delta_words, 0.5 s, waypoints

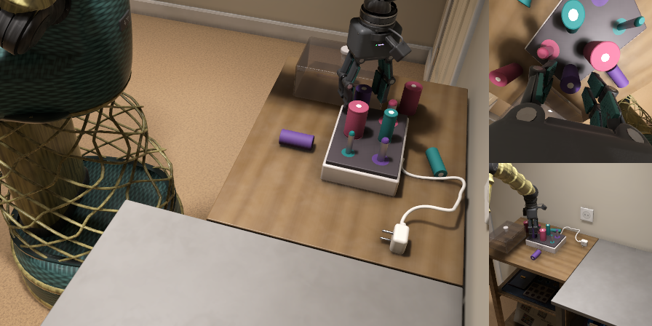R 241 591 852, 0 100 0, -98 0 -21, 58. Camera 700, 1 68 74, 100 -2 0

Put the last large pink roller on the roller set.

R right 33 up 49 away 21 ccw 8
